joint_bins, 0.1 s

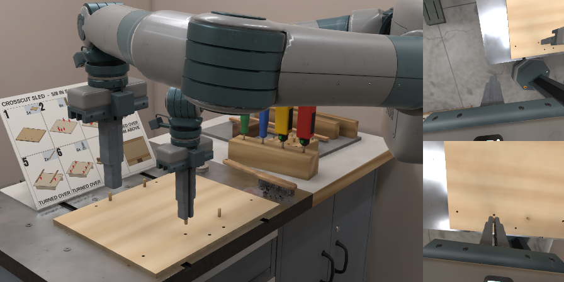R joints 82 15 -99 100 -100 80 121, 546 10 69, 0 0 -100, -57 -82 0, 6. L joints 102 47 -98 101 -82 90 21, 614 285 257, 0 0 -100, -53 -85 0, 0. Torso joints 810. Base. Camera 314 1114 624, 15 -93 -32, -99 -16 1

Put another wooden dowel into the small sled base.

126 128 127 126 126 127 127 0 128 128 128 128 128 128 128 0 128 128 128 128
